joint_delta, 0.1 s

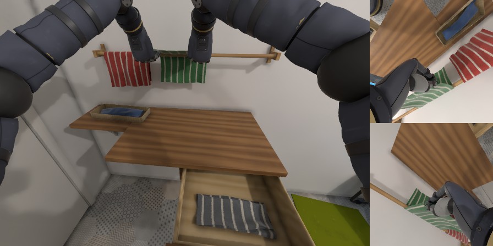R joints 126 7 -96 51 88 -81 -135, 723 -66 1157, 98 -2 -18, -18 0 -98, 0, tips 14 39 125, 21 48 125, 6 48 126, -12 47 122, -28 49 109. L joints 118 19 -81 53 83 -81 -155, 746 142 1156, 97 -19 -18, 18 -4 98, 0, tips 16 -42 125, 21 -52 126, 4 -46 125, -13 -47 122, -28 -49 109. Torso joints 487. Base. Head 0 33. Camera 145 0 1218, 84 0 -55, 0 -100 0

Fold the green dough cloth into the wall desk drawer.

R507507501518500496510500t506536481i498482491m499490494r500501500l500500500 L505509501519500496510501t504464481i497523489m501509495r500500500 B466500499
